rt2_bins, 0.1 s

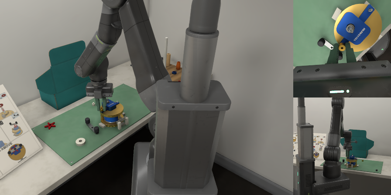R 343 287 91, 0 0 -100, -3 -100 0, 16. Base. Camera -548 95 703, 85 -1 -53, 0 -100 2

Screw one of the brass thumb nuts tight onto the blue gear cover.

0 128 128 128 128 128 87 238 128 128 128
